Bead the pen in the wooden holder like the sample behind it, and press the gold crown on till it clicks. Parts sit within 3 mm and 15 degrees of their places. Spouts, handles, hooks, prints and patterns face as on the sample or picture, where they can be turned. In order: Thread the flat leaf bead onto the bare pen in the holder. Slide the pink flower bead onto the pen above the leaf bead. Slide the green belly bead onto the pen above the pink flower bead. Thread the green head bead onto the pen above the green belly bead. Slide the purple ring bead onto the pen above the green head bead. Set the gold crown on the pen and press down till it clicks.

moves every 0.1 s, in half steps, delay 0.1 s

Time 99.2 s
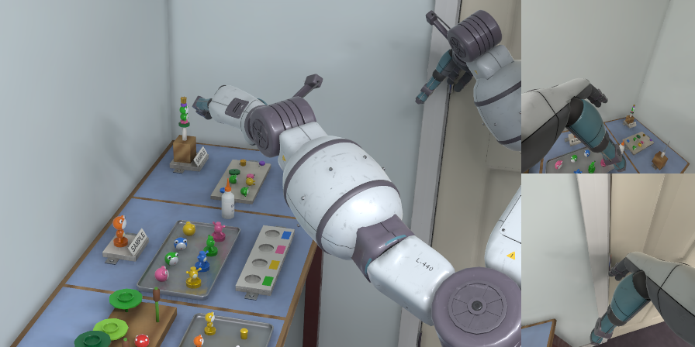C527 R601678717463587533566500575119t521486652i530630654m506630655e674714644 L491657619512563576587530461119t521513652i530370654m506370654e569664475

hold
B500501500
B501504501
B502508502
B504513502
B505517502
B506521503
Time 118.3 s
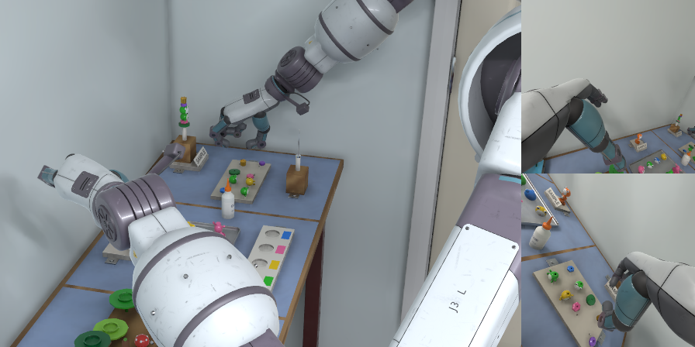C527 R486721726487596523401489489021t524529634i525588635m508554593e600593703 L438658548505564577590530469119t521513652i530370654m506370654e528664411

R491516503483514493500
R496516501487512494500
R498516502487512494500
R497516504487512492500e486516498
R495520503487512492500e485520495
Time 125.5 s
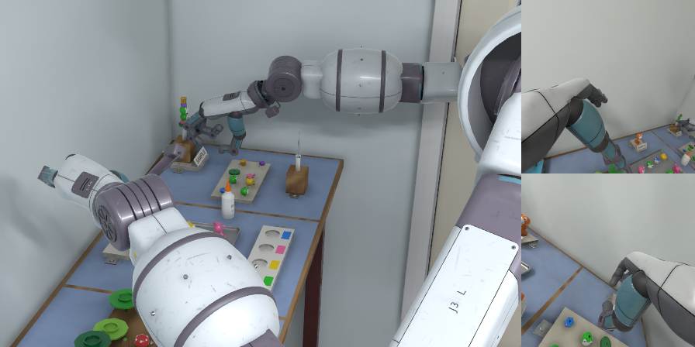C527 R471715712476597510405474517021t524529634i525588635m508554593e621662686 L438658548505563577590530469119t521513652i530370654m506370654e528664411

Re490554456
R500500502e486554453
Re482554450
Re479552448
Re475550445
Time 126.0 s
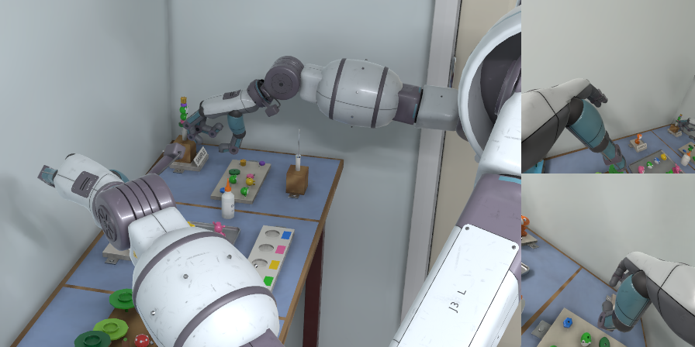C527 R471715712475596509405474517021t524529634i525588635m508554593e618676674 L438658548505563577590530469119t521513652i530370654m506370654e528664411

R498498500502502500500e471548444
Re468546442
R500500500e466542441
Re474524461
R500502500
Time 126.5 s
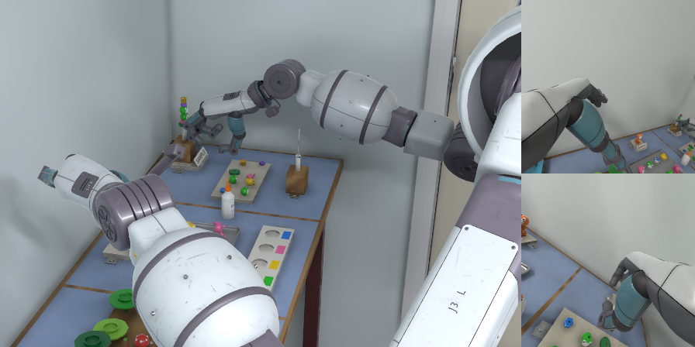C527 R471715712475596510405474517021t524529634i525588635m508554593e611689659 L438657548505563577590530469119t521513652i530370654m506370654e528664411

hold
hold
hold
R505496505
R512494514500500498500
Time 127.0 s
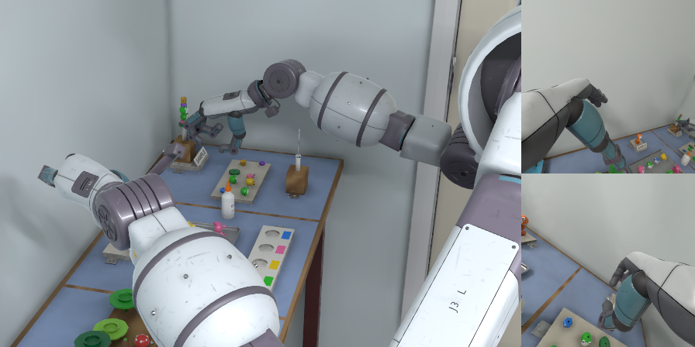C527 R471715712475596510405474517021t524529634i525588635m508554593e609690657 L438658548505563577590530469119t521513652i530370654m506370654e528664411

R523506530497496491500
R531522546495490483500
R535538555492488476500
R535550555490486474500
R529554544492488476500
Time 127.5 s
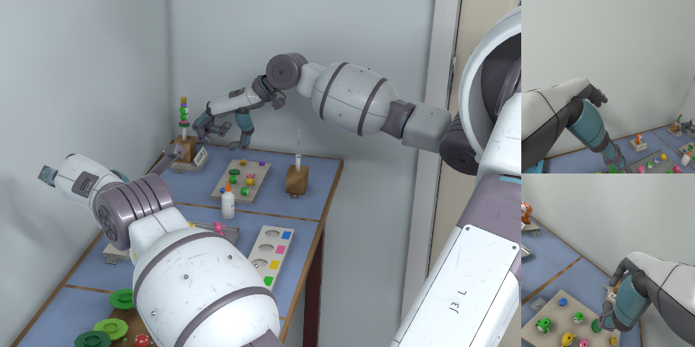C527 R478719721486599506402485513021t524529634i525588635m508554593e609684664 L438657548505563577590530469119t521513652i530370654m506370654e528664411

R521548532495490483500
R513534519496494487500
R506522509
R502510502501498496500
hold
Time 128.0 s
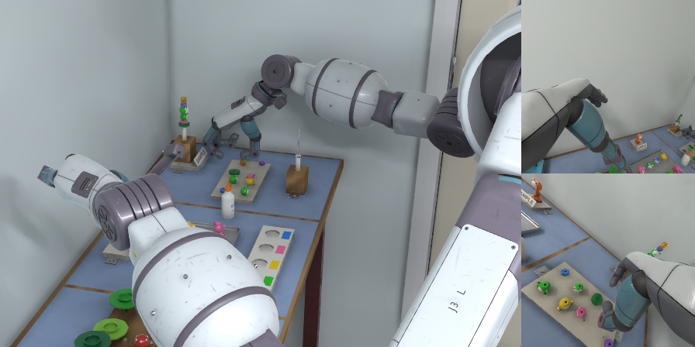C527 R483730728500600500400500505021t524529634i525588635m508554593e604678669 L438657548505563577590530469119t521513652i530370654m506370654e528664411

R500498500500500500500
R500500500
hold
hold
hold
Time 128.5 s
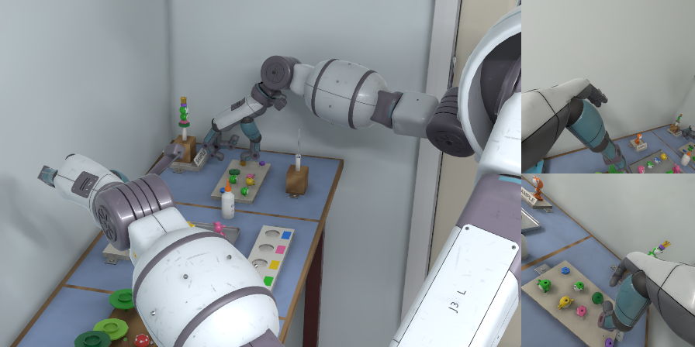C527 R483731728501600500400501505021t524529634i525588635m508554593e603677669 L438658548505563577590530469119t521513652i530370654m506370654e528664411

hold
R500504498
R501508494
R501510494
R501510494
R501510494
R501512492
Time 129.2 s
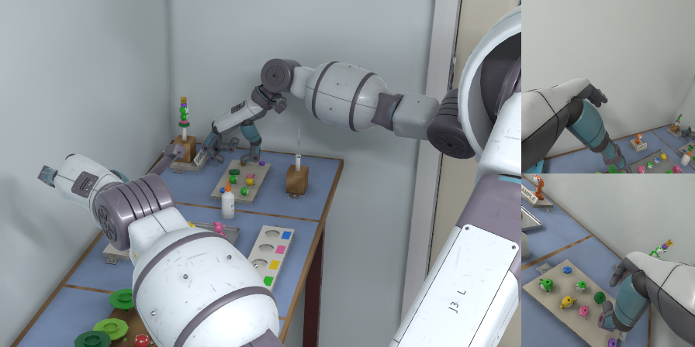C527 R484733727501600500400500505021t524529634i525588635m508554593e604678669 L438658548505563577590530469119t521513652i530370654m506370654e528664411

R501510494500500502500
R501510494
R501510496
R500512498
R500510500
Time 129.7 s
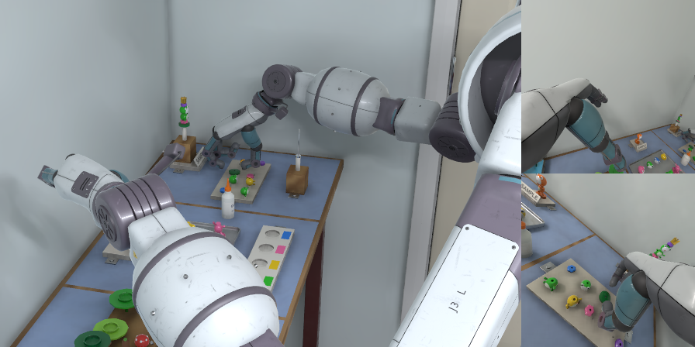C527 R484735725500600500400500505021t524529634i525588635m508554593e605680667 L438657548505563577590530469119t521513652i530370654m506370654e528664411

R500508500
R500506500
R500506500
R500506500
R500504500
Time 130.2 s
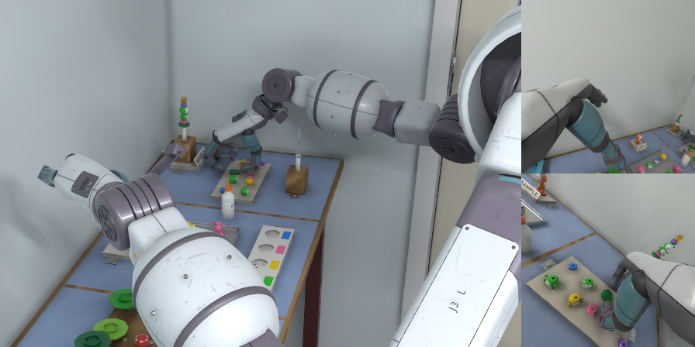C527 R484738725500600500400500505021t524529634i525588635m508554593e604680667 L438658548505563577590530469119t521513652i530370654m506370654e528664411

R500506500
R500506500
R500500500
R500498500
hold
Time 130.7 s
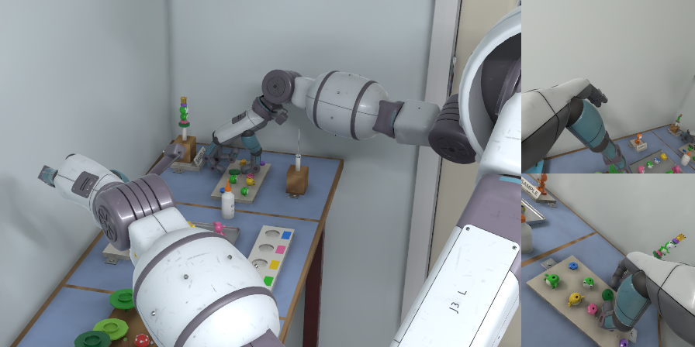C527 R484738725500600500400500505021t524530633i525588635m508554593e604680667 L438658548505563577590530469119t521513652i530370654m506370654e528664411

hold
hold
hold
R502498500t500502500i500498500
R504496501t500505500i500495500
hold
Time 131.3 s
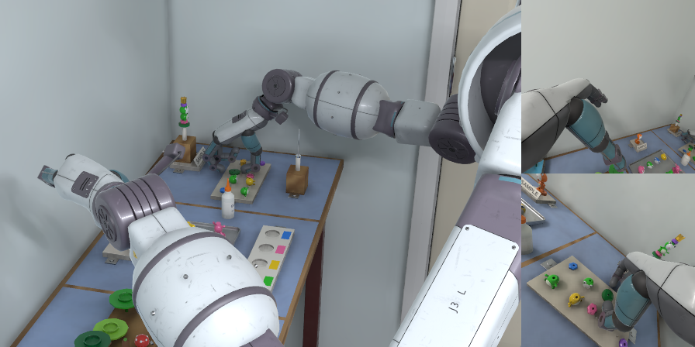C527 R484738725500600500400500505020t524530633i525587635m508554593e605680667 L438658548505563577590530469119t521513652i530370654m506370654e528664411

Ri500495501
Ri500495501
Rt500501500i500495500
Rt500502500i501494500
Rt500503500i501494500
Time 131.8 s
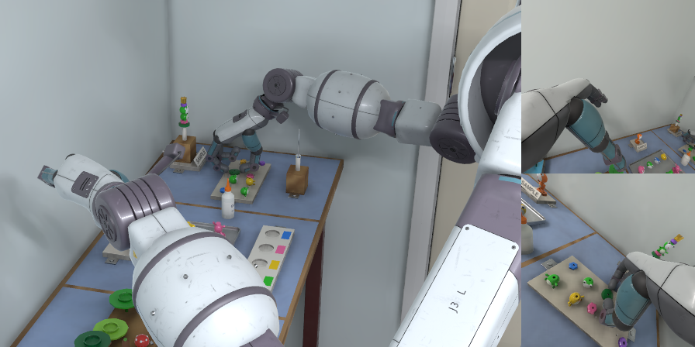C527 R484737725500600500400500505011t524535634i526579636m508554593e605680667 L438658548505563577590530469119t521513652i530370654m506370654e528664411

Rt500501500i501495500
Rt500502498i500497498m500500499
Rt501503498m500500497
Rt501506498i501496498m500500496
R500500500i501494498m500500496
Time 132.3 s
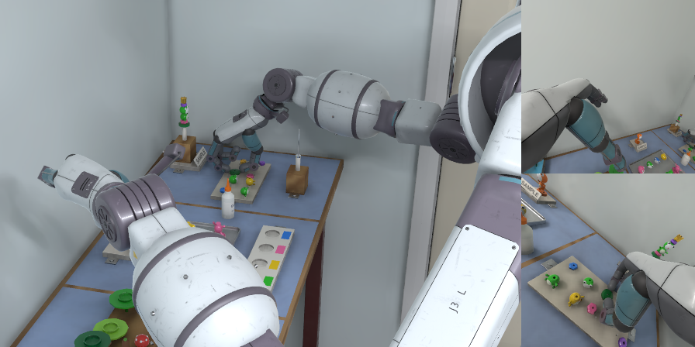C527 R484737725500600500400500505010t524535633i526576635m508554591e605680667 L438658548505563577590530469119t521513652i530370654m506370654e528664411

R500488500t501506498m500500496
R500472500
R502444500500504500500t501507497i501493497m500500496
R507422497498510500500
R517406493498516500500t501509497i502492497m500500497
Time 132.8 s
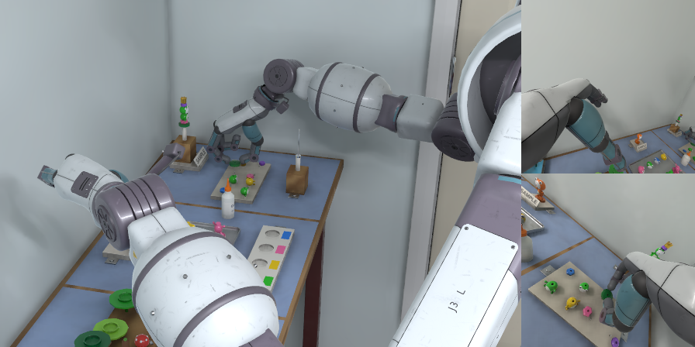C527 R485729725500600500400500507009t524535634i526576636m509554585e606679668 L438657548505563577590530469119t521513652i530370654m506370654e528664411

R530404489500522500500i502491496m500501497
R546408484500526500500
R558416480498526500500t501510496i501490495m500501497
R570428474498524500500
R580442469498524498500
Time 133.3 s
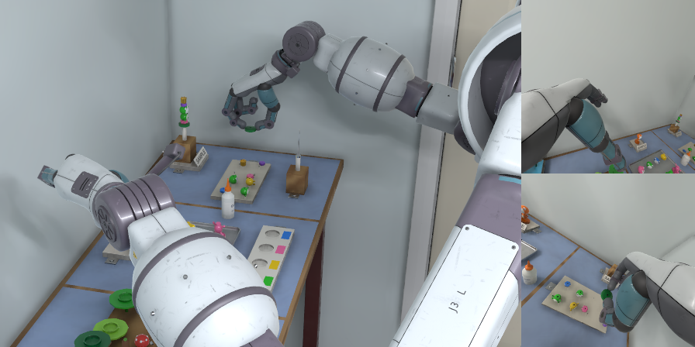C527 R496705721499600500404499528010t524536634i526576636m509555581e619679671 L438658548505563577590530469119t521513652i530370654m506370654e528664411

R587458467498522498500e577514487
R589470467498520498500
R580484471498516500500
R565492477498512500500m500500499
R544500483498508498500
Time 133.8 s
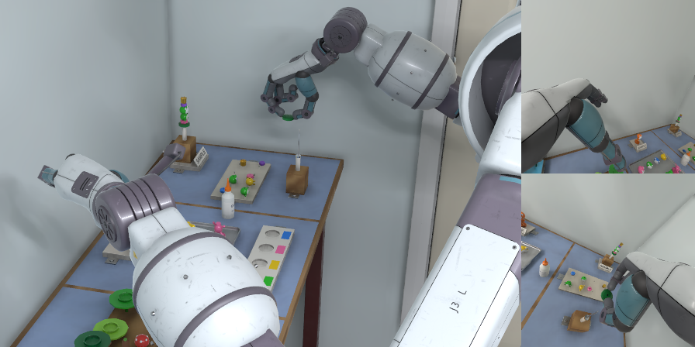C527 R518695713499600500411499545010t524536634i526576636m509555580e639682668 L438657548505563577590530469119t521513652i530370654m506370654e528664411

R526502492498506498500
R511502498
hold
R500500500
R500502500500500498500
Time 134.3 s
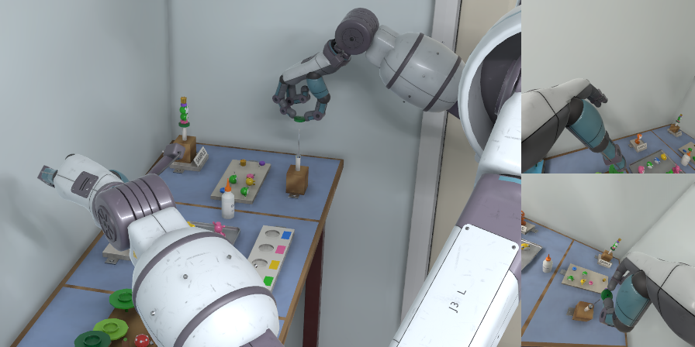C527 R522695711500600500412500548010t524536634i526576636m509555579e645683666 L438658548505563577590530469119t521513652i530370654m506370654e528664411

hold
hold
R500500500
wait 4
R500502500
hold
hold
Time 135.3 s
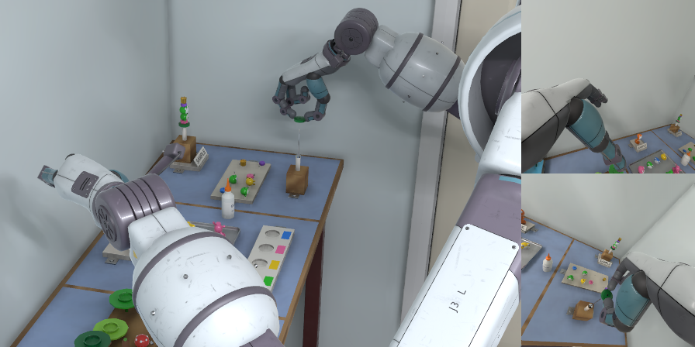C527 R523696711501600500412501548010t524536634i526576636m509555579e645683666 L438658548505563577590530469119t521513652i530370654m506370654e528664411

hold
R500502500
R500506498
R500508498
R500508498
R500508498500500502500
R500508498
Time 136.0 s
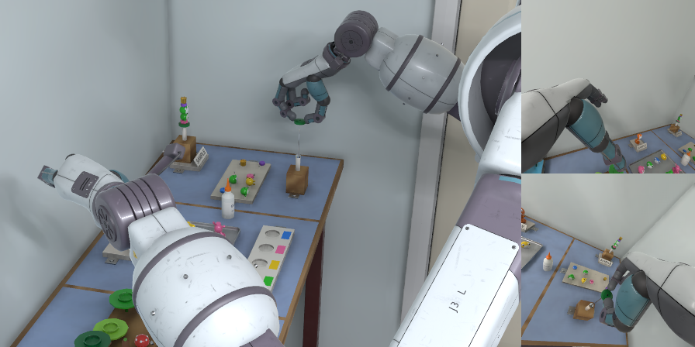C527 R523697711501600500412501548010t524536634i526576636m509555579e645684666 L438658548505563577590530469119t521513652i530370654m506370654e528664411

R500508498
R500510498
R498510498
R498508498
R500506500
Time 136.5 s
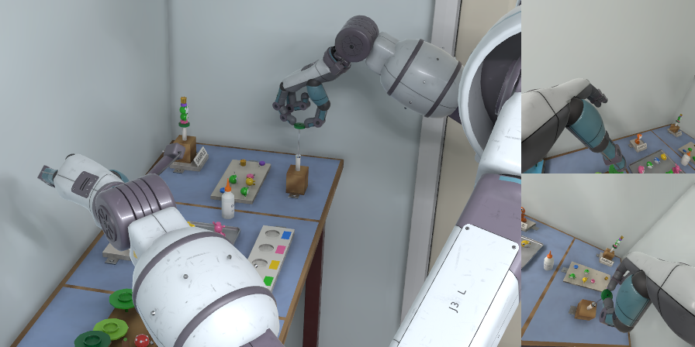C527 R523699711500600500412500548010t524536634i526576636m509555579e646685664 L438658548505563577590530469119t521513652i530370654m506370654e528664411

R500506500
R500504500
hold
R500502500
R500504500
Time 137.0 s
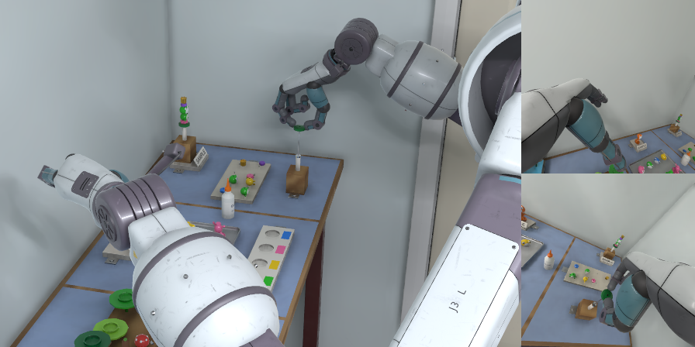C527 R523701711500600500412500548010t524536634i526576636m509555579e646685664 L438657548505563577590530469119t521513652i530370654m506370654e528664411

hold
R500502500
R500502500
R500504500
R500506500
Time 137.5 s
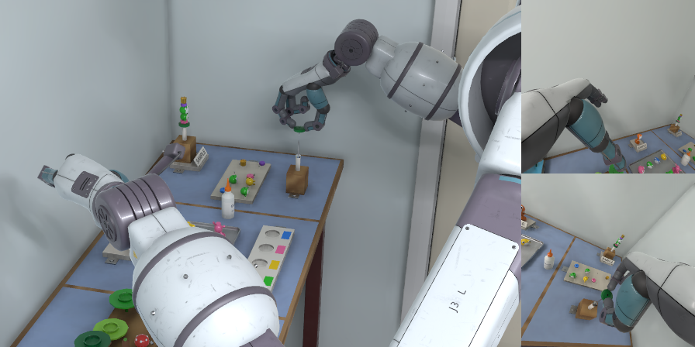C527 R523701711500600500412500548010t524536634i526576636m509555579e647685664 L438657548505563577590530469119t521513652i530370654m506370654e528664411

R500508500
R500508500
hold
hold
hold
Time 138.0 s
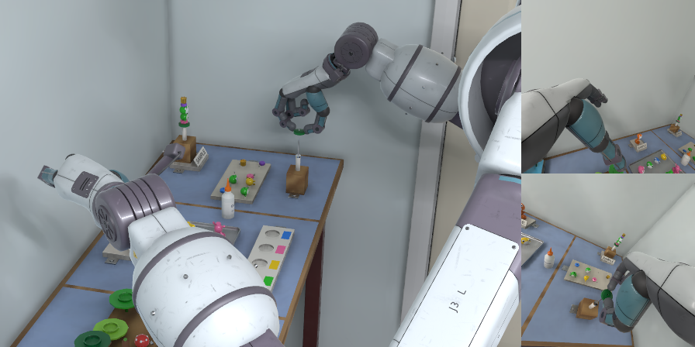C527 R523703711500600500412500548010t524536634i526576636m509555579e647686663 L438657548505563577590530469119t521513652i530370654m506370654e528664411

R500506500
R500514500
R500528500
R500538500502500500500
R500542500
R500542500
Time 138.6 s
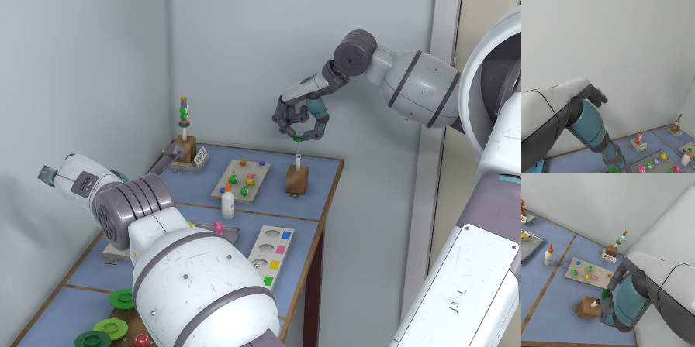C527 R522708711500600500412500548010t524536634i526576636m509555579e648687661 L438658548505563577590530469119t521513652i530370654m506370654e528664411

R498536500
R498528500
R500518500
R502512500
hold
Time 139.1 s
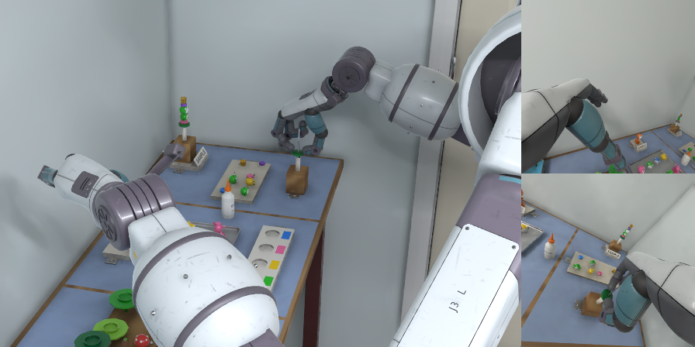C527 R522717711500600500412500548010t524536634i526576636m509555579e648689659 L438657548505563577590530469119t521513652i530370654m506370654e528664411

R500504500
hold
hold
R500500500 L500494502
hold
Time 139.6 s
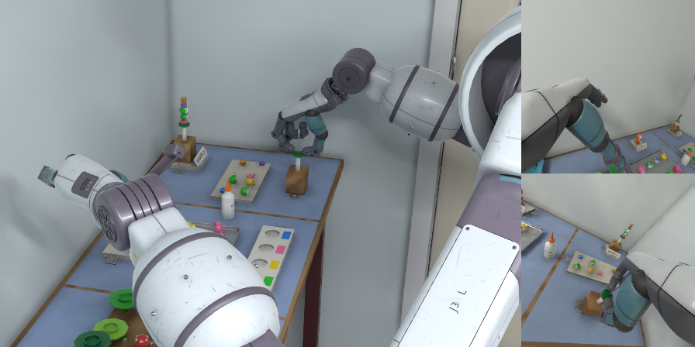C527 R522717711500600500412500548010t524535634i526576636m509555579e648689658 L438658548505563577590530469119t521513652i530370654m506370654e528664411

L500496500
hold
Rt501509496i501492496
Rt501504499i501496499
Rt500499500i500501500
hold
Rt500499500
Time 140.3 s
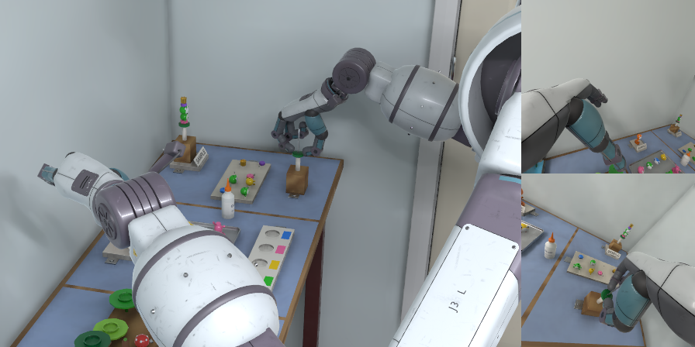C527 R522717711500600500412500548010t524535634i526576636m509555579e649689658 L438657548505563577590530469119t521513652i530370654m506370654e528663411

Rt500498500i500502500
Rt500497500i499504500m500499502
Rt500495499i499508499m500499507
Rt500494500i499509499m500500507
Rt500497500m500500508
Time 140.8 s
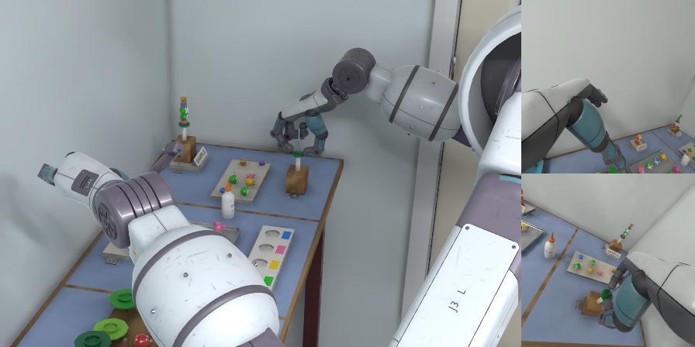C527 R522717711500600500412500548015t524532634i526581636m509554581e649689658 L438657548505563577590530469119t521513652i530370654m506370654e528663411

Ri500503500m500500507
Rt500501500m500500506
hold
hold
hold
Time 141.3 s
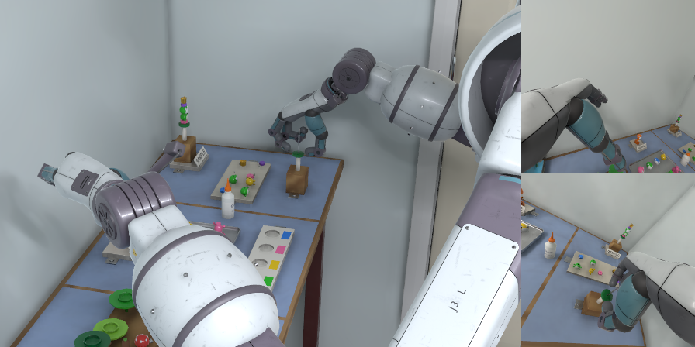C527 R522717711500600500412500548021t524529634i525587635m509555592e649689658 L438657548505563577590530469119t521513652i530370654m506370654e528663411

R500490502
R500476500
R500450500
R500430500
R493420503500502500500
R485428505500504500500
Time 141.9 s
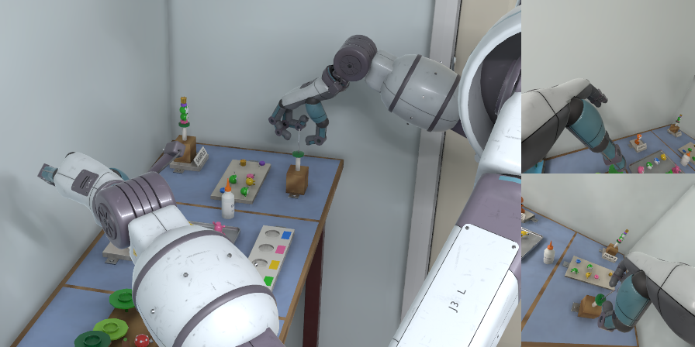C527 R522707711500600501412499548021t524529634i525587635m509555592e648687662 L438657548505563577590530469119t521513652i530370654m506370654e528663411

R470452509500508500500
R457478515500512500500
R441514522498520500500
R432542527500524500500
R433568525500526500500
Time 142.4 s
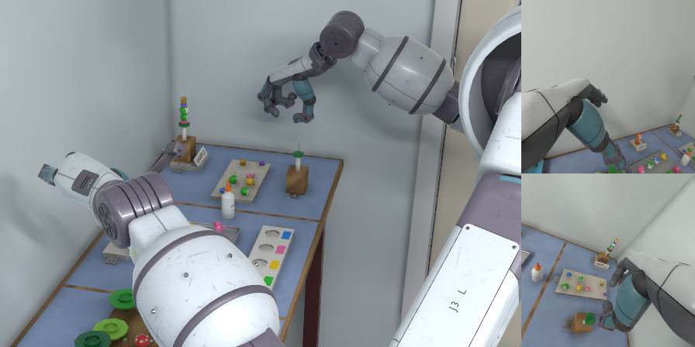C527 R513698714500600500418500557021t524529634i525587635m509555592e635685666 L438657548505563577590530469119t521513652i530370654m506370654e528663411

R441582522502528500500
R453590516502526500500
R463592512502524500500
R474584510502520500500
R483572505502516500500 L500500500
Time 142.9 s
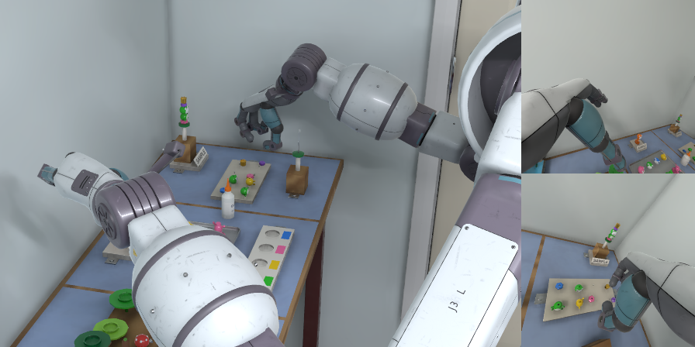C527 R499719719501600499433501575021t524529634i525587635m509555592e619691658 L438657548505564577590530469119t521513652i530370654m506370654e528663411

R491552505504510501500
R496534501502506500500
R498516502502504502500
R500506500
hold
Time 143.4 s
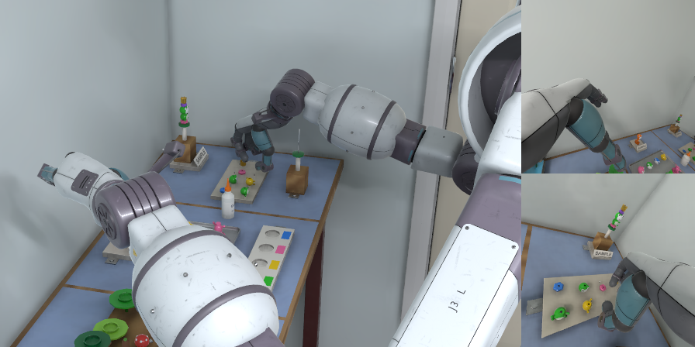C527 R496731720500600500441500580021t524529634i525587635m509555592e615694653 L438657548505563577590530469119t521513652i530370654m506370654e528663411

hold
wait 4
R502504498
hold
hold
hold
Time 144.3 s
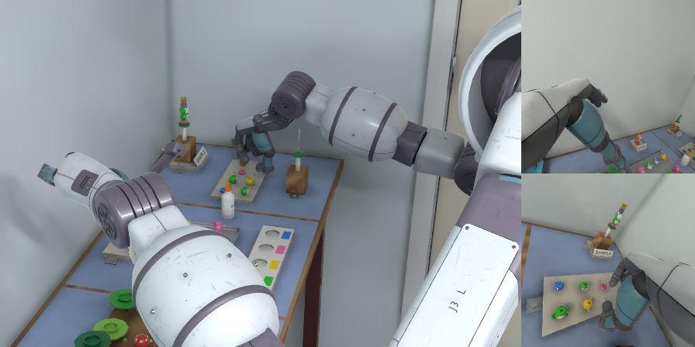C527 R496732720500600500441500580021t524529634i525587635m509555592e616694652 L438657548505563577590530469119t521513652i530370654m506370654e528663411

R495498505t500503500i500497500
R490496512t500505500i500495500
R484494520500496500500
R482496523500492500500t500500499i500499499
R484500520498492498500t500502499i500497499m500500499
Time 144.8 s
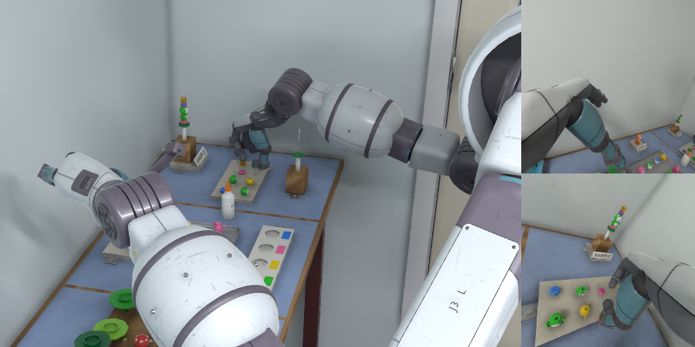C527 R494731723500600500439500579015t524533634i526583635m509555592e614693654 L438657548505563577590530469119t521513652i530370654m506370654e528663411

R490502512t500499500i500499500m500500501
R495500505500498500500t500499500
Rt501503499i501496499m500500498
Rt501500500i500500501m500499500
Rt500503499i500497499m500500499
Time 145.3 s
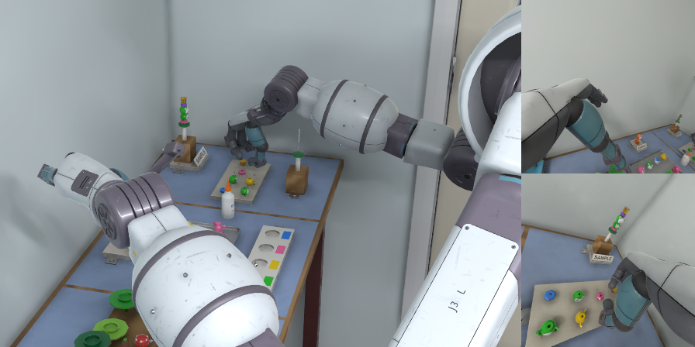C527 R492731725501600500437501577012t524534633i526580634m509555592e611691656 L438657548505563577590530469119t521513652i530370654m506370654e528663411

Rt499500501i499502501m500500501
Rm500500501
Rt500499501
Ri500501500
hold
R496502497
R492508497
R490516496
R490520496
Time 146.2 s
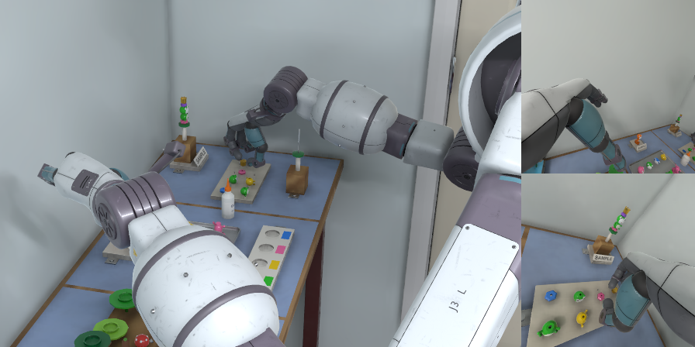C527 R491732725501600500437501577013t524535633i526581635m509554593e611691656 L438657548505563577590530469119t521513652i530370654m506370654e528663411

R492522497502500502500
R496520497
R500518500
R500510500
R500504500
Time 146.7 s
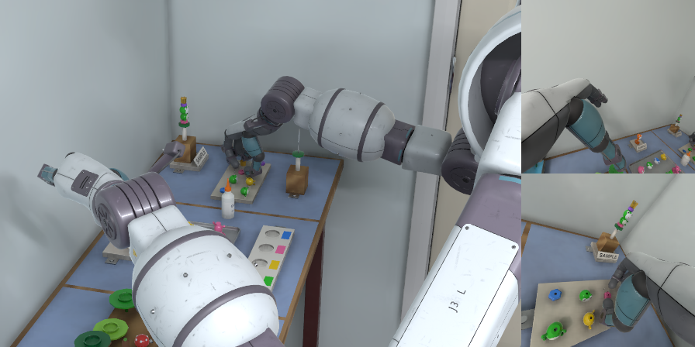C527 R490737724500600500437500577013t524535634i526581635m509554593e610692654 L438657548505563577590530469119t521513652i530370654m506370654e528663411

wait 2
Rt500504500i500497500
Rt500505500i501495500
hold
Ri501495500
Rt500501500i500495500
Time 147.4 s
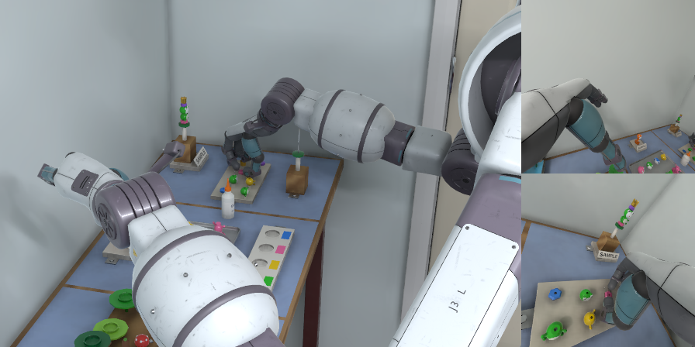C527 R490737724500600500437499577007t524539633i527577635m509554593e610692654 L438657548505563577590530469119t521513652i530370654m506370654e528663411

Rt500501500i500495500
Rt500503500i500495500
Rt500504500i501495500
Rt500501499i500499499
Rt501504497i501496497m500500497
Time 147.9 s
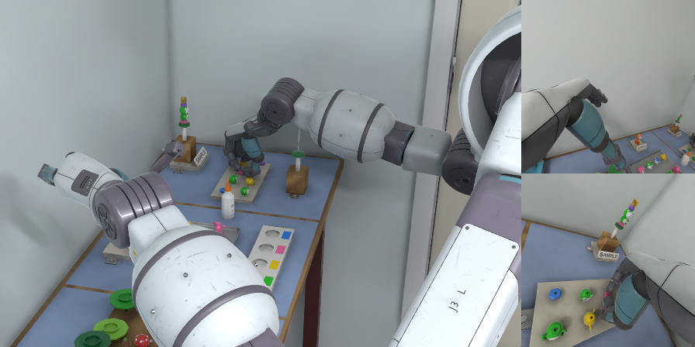C527 R490737724500600500437499577002t524540634i527572636m509554593e610692654 L438657548505563577590530469119t521513652i530370654m506370654e528663411

Rt501508495i501493495m500499496
hold
Rt501510496i502491496m500500496
Rm500500496
Rm500500496
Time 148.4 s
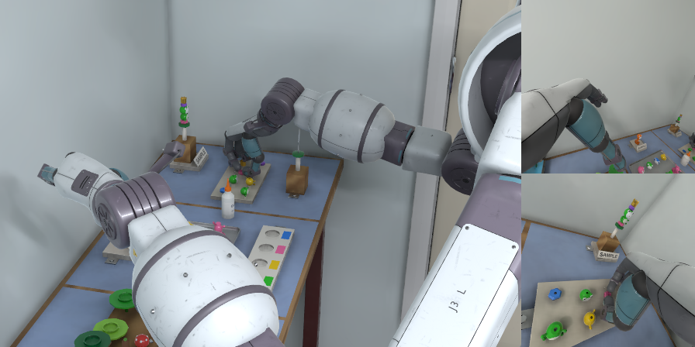C527 R490737724500600500437499577002t524540633i527572635m509553589e610692654 L438657548505563577590530469119t521513652i530370654m506370654e528663411

Rm500500496
hold
R500494500m500500496
R500484500
R502462500500498500500m500501497
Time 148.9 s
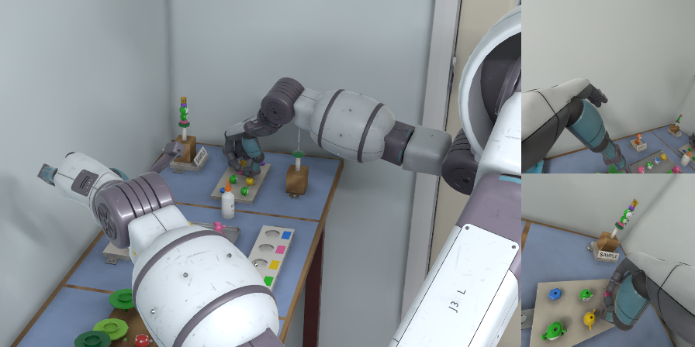C527 R490737724500600500437499577002t525540634i528572636m509554583e610692654 L438657548505563577590530469119t521513652i530370654m506370654e528663411

R504440499500496500500
R509418497498492500500
R517410493498486500500m500501499
R530406489500482500500
R544412483498482498500
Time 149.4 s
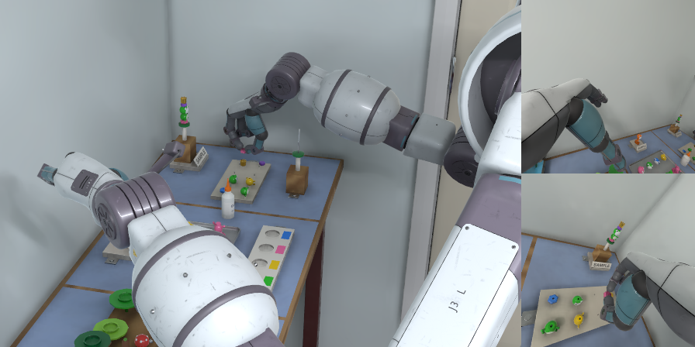C527 R492720724499600501432499573003t525540634i528572636m509555580e613689658 L438657548505563577590530469119t521513652i530370654m506370654e528663411

R556420479498482498500
R567432475498482500500
R578448471498482500500
R582462470496484499500
R578476471496486497500
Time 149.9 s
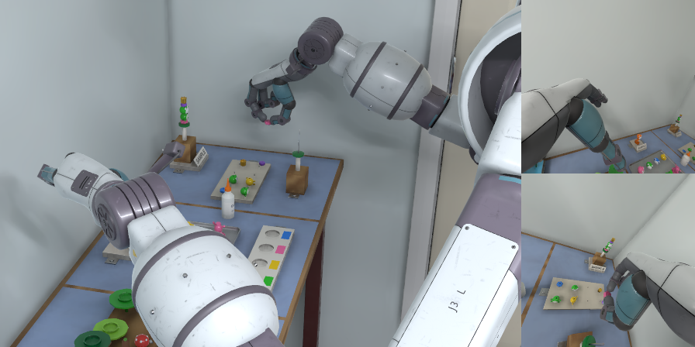C527 R507700718499600501421499561003t525540634i528572636m509555579e629686665 L438657548505563577590530469119t521513652i530370654m506370654e528663411

R567486475498488498500
R550494482
R532500489498496500500
R517502493
hold
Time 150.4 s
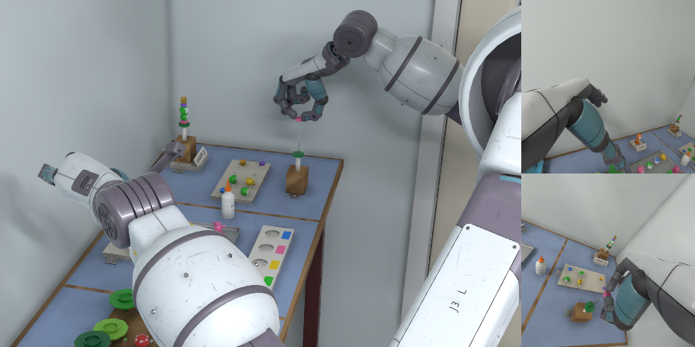C527 R523696712499600500416499554003t525540634i528572636m509555579e645685664 L438657548505563577590530469119t521513652i530370654m506370654e528663411

R500500500498500498500
R500502500
hold
hold
hold
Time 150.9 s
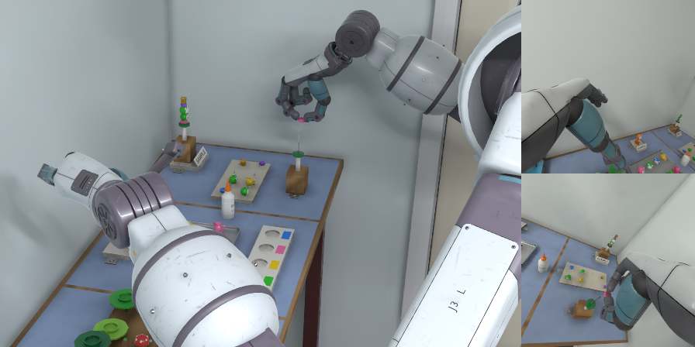C527 R524696712500600500416501554003t525540634i528572636m509555579e645685665 L438657548505563577590530469119t521513652i530370654m506370654e528663411

hold
R498502500
R496504497
R497508495
R497508493
R497508493502500502500
